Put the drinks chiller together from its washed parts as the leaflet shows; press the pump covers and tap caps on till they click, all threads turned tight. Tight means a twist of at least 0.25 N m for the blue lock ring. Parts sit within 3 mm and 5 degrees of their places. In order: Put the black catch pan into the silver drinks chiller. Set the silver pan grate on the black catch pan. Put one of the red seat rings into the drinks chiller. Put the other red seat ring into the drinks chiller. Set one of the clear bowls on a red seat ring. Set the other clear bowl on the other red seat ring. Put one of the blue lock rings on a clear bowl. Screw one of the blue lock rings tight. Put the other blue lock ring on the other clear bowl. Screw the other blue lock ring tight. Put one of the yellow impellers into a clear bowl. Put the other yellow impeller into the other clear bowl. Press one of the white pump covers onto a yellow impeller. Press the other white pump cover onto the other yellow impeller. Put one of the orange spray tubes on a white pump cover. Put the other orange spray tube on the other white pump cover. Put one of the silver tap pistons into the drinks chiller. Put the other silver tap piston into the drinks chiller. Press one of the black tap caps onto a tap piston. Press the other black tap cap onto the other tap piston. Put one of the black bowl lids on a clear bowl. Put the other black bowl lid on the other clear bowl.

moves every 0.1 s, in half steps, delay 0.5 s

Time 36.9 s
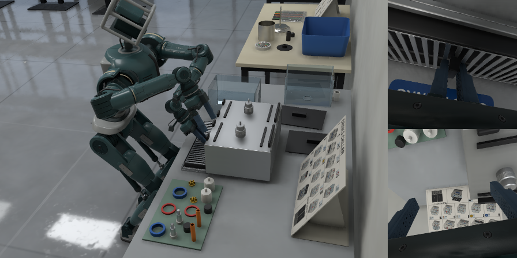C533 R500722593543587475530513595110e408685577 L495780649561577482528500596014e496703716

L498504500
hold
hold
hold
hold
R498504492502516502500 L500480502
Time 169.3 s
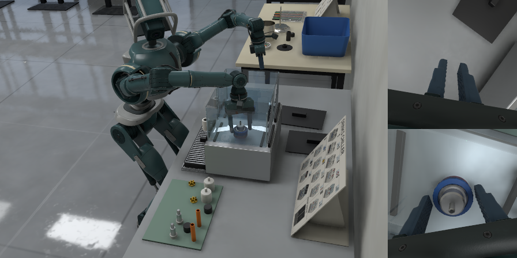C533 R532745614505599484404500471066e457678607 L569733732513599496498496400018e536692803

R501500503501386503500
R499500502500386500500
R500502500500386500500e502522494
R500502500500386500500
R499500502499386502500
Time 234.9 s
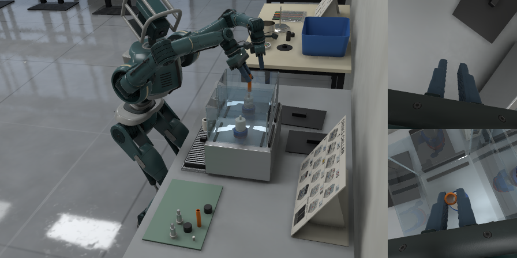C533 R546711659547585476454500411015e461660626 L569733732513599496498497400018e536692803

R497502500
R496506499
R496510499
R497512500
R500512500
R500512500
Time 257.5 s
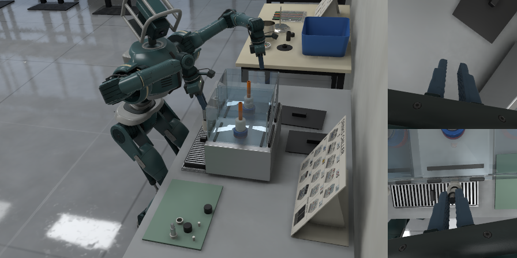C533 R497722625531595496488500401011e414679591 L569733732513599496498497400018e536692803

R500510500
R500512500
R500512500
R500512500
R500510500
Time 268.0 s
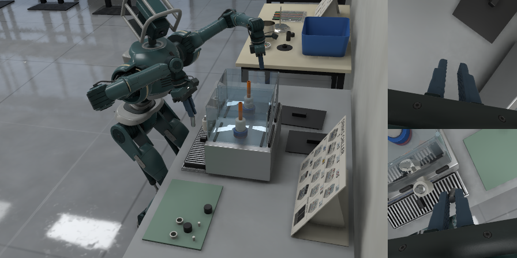C533 R483722616527595483449500414011e402684590 L569733732513599496498497400018e536692803

R579492609e615448574
R588496595503496500500e608466573
R581504572503496500500
R562512547
R535510523
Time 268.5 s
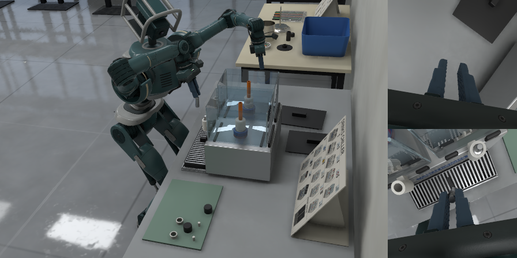C533 R490719650527595484452499412011e423665600 L569733732513599496498497400018e536692803

R514502508501498498500
R503500502
hold
hold
R504502501
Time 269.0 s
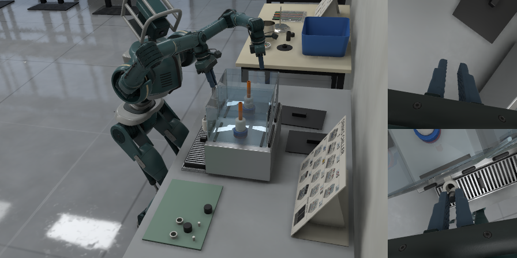C533 R508720669527595485454499411011e448657617 L569733732513599496498497400018e536692803

R506506499
R506508499
R503510500
R502510501
R500512500
R500512500
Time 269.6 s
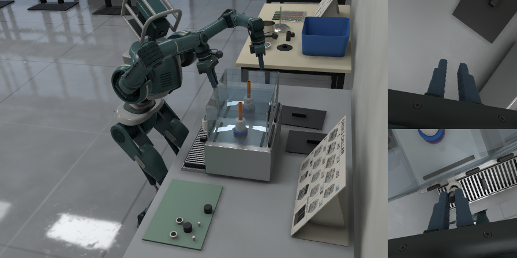C533 R509721670528595486455500411011e450658617 L569733732513599496498497400018e536692803

R500512500
R500512500
R500512500
R500510500
R500510500
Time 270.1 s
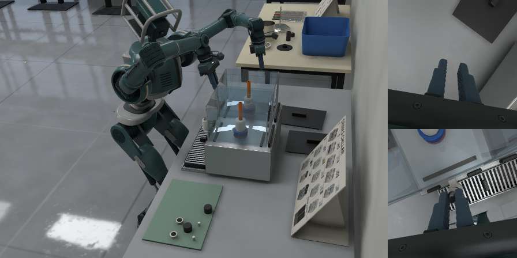C533 R510723670528595486455500411011e451658617 L569733732513599496498497400018e536692803

R500512503
R500512503
R502510501
R500512500
R500512500
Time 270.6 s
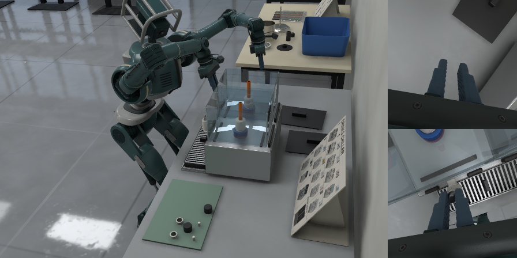C533 R510726669528595486455500411011e452659617 L569733732513599496498497400018e536692803

R502512501
R502510501
R502510501
R502510501
R500512503
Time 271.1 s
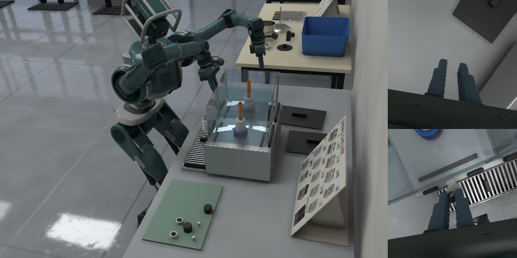C533 R510729670527595485455499411011e453660617 L569733732513599496498497400018e536692803

R500512503
R500512503
R500512503
R500512503
R500518503
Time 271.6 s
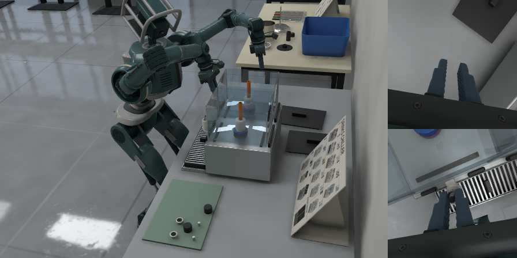C533 R510733669527595485455499411011e454661617 L569733732513599496498497400018e536692803

R502500501
hold
hold
hold
hold
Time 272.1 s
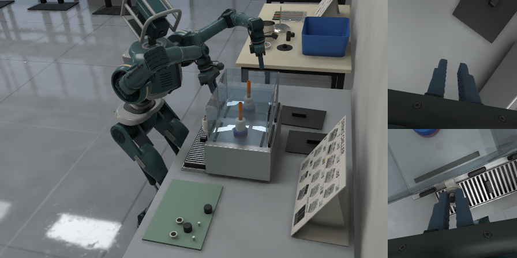C533 R510734669528595485454499411011e455662617 L569733732513599496498497400018e536692803

hold
R500500503501500498515
hold
hold
hold
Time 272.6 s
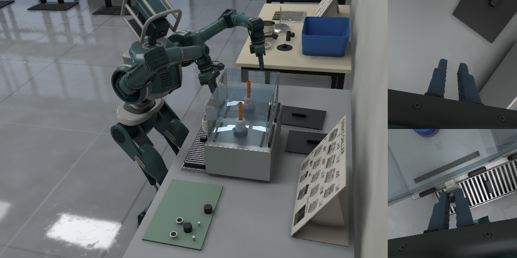C533 R510734669527595485455499411011e455662617 L569733732513599496498497400018e536692803

hold
hold
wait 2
R498476499
R495452496
R483444489
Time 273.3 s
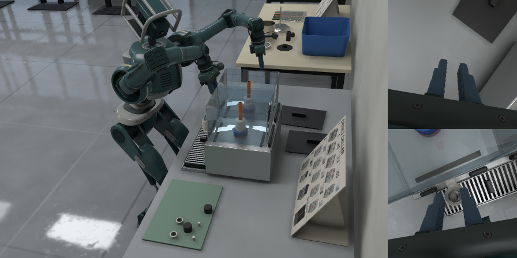C533 R510734670528595486455500411026e455662617 L569733732513599496498497400018e536692803

R467454477500500503503
R444472455
R425490433500500500500
R418498414
R421502404e383544432
R435502392e381558438
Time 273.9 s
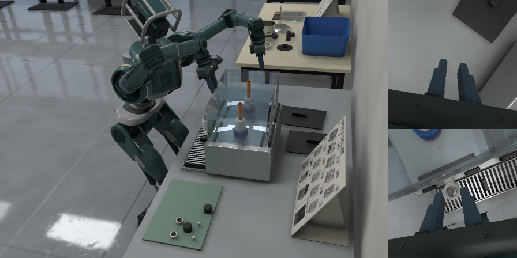C533 R507725668528595486455500411026e451660616 L569733733513599496498496400018e536692803

R450502383499500502505e386570448
R468504377e402576460
R481504373e419572474
R497502369e438560484
R509502369499500502503
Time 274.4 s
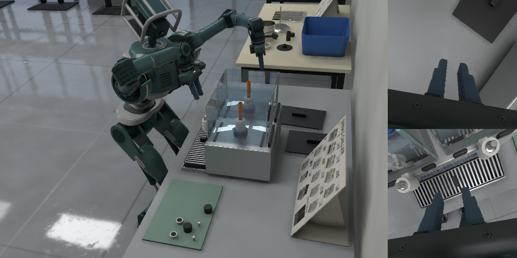C533 R489723648528595486455501411029e427666600 L569733732513599496498496400018e536692803

R518504371
R525506372
R527514376
R528528384497502500503
R527552396
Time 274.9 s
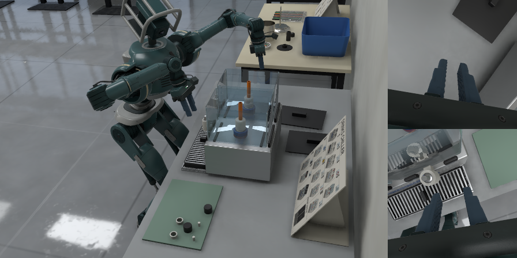C533 R483723615528595487455501411037e402684590 L569733732513599496498496400018e536692804

R524574402e518514494
R522588405
R519590405497500500503
R515592407
R511592406
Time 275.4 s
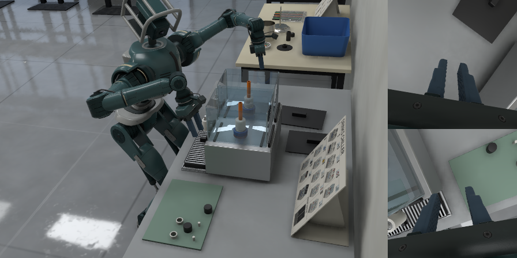C533 R490727584528595487455501411040e400691589 L569733732513599496498496400018e536692803

R505592410
R501590419
R499582443
R499566469e520516498
R500538487
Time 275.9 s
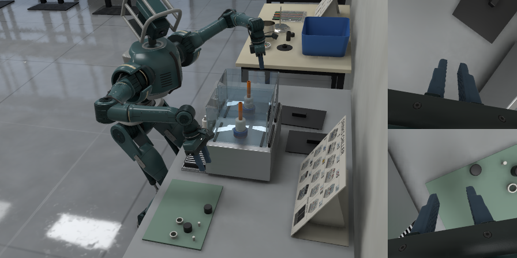C533 R494750560527595487455500411043e406696587 L569733732513599496498497400018e536692803

R501512496500500500500
hold
R500500500
R500504500
R500520500
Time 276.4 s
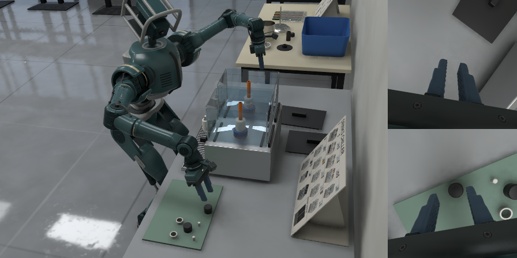C533 R495769545528595486454500411043e413702585 L569733732513599496498497400018e536692803

R501538498
R501552498
R500560500
R500552500
R500536500
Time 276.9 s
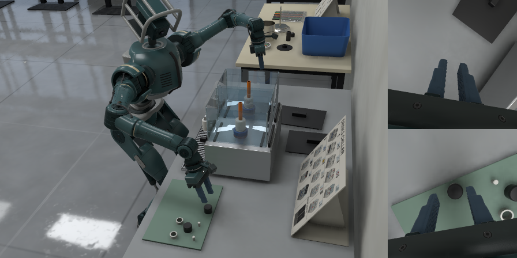C533 R495771544528595486454500411043e414703585 L569733732513599496498496400018e536692803

R500516500
hold
hold
R500500500500498500460
R500500500500498500460
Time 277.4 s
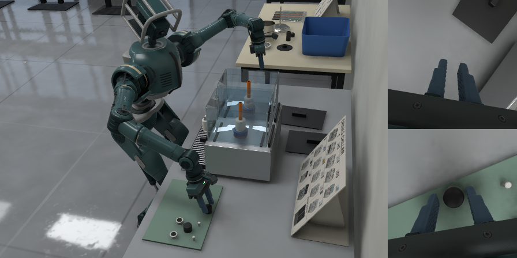C533 R495784544527595486454500411043e416707585 L569733732513599496498497400018e536692803

R500500500500500500460
hold
hold
R500500500500500500463
hold
hold
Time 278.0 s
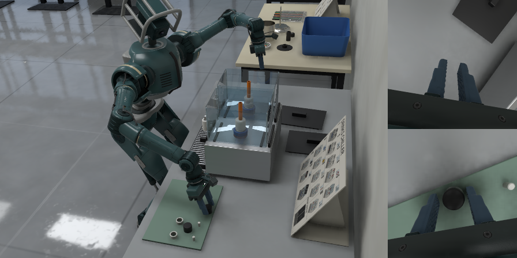C533 R495785544528595486455500411043e417708585 L569733732513599496498497400018e536692803

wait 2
R500476503
R500448510
R504420531
R503408554500498500500e466460504
R501400570
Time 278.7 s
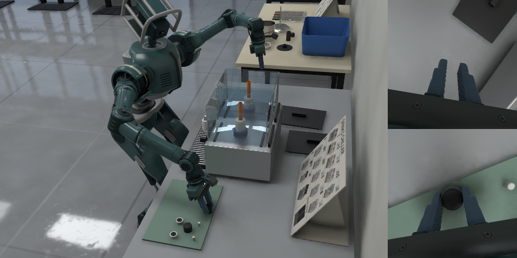C533 R495785544528595486455500411030e417708585 L569733732513599496498497400018e536692803

R496402576500496500500
R492404578
R491402579502496501500
R486402581
R485404580502498501500
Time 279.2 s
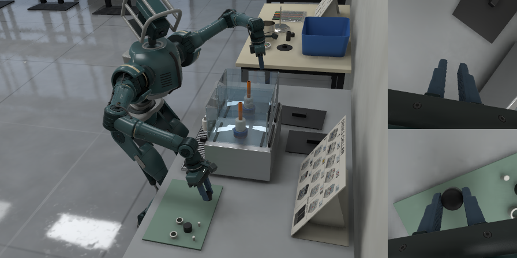C533 R495771550528595486455500411030e411702585 L569733732513599496498497400018e536692803

R483404579502498501500e485472509
R481410579502496501500e488472508
R478428585e489478507
R478454592502496501500e491482505
R477478607503496500500e491486505
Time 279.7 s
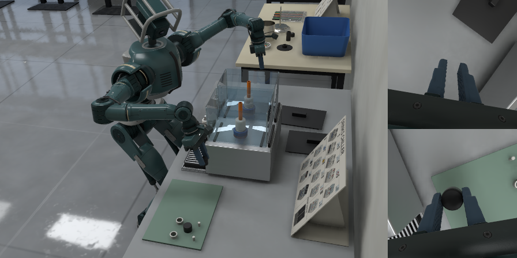C533 R493745571528595487458500409030e402696587 L569733732513599496498497400018e536692803

R475494618503496500500
R477500625502494501500
R486500627502494501500
R498500628502494501500e545446511
R508502629503494500500
